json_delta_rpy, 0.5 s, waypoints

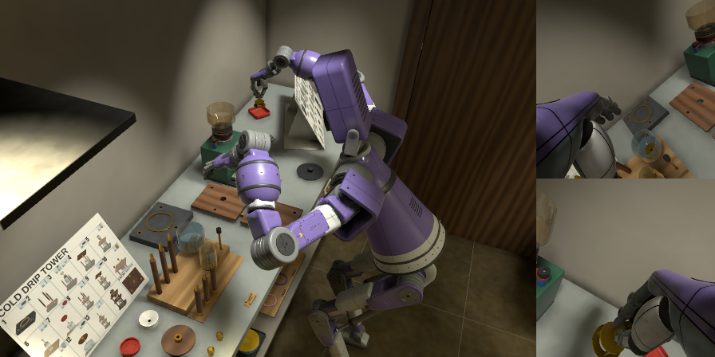R 628 -434 285, 0 0 -100, 100 -9 0, 2, tips 15 38 124, 24 54 125, 6 55 125, -11 43 55. L 419 254 384, 0 0 -100, -99 15 0, 96, tips 15 24 116, 21 -118 117, 4 -119 118, -12 -119 114. Base. Camera -123 1228 1313, 30 -71 -64, -92 -40 1

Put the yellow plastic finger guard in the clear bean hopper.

{"right": {"position": {"x": -0.2, "y": -0.6, "z": -0.1}, "grip": 0.00, "thumb": {"thumb_x": 0.5, "thumb_y": 14.2, "thumb_z": -5.0}, "index": {"index_x": -2.1, "index_y": -7.2, "index_z": -3.3}, "middle": {"middle_x": -0.4, "middle_y": -7.9, "middle_z": -3.9}, "ring": {"ring_x": 0.0, "ring_y": 0.0, "ring_z": -0.1}}, "left": {"position": {"x": -0.2, "y": -0.7, "z": 0.2}, "thumb": {"thumb_x": -0.1, "thumb_y": 0.1, "thumb_z": -0.1}, "index": {"index_x": 0.3, "index_y": -0.4, "index_z": 0.0}, "middle": {"middle_x": 0.1, "middle_y": 0.3, "middle_z": 0.4}, "ring": {"ring_x": 0.1, "ring_y": -0.2, "ring_z": -0.1}}, "base": {"forward": -7.7, "left": 39.4, "turn_left": 0.0}}
